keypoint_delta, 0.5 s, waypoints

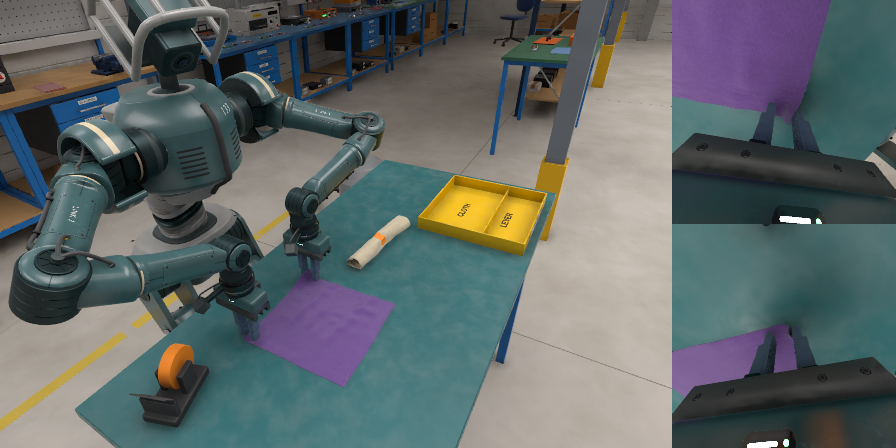R -223 672 648, 1 100 -1, -84 1 54, 24. L -99 674 840, 1 100 0, -85 1 53, 24. Base. Camera 693, -3 53 85, 100 5 0

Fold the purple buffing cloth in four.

R493497504476504516476494516 L494497504476493515476503515 B500500500
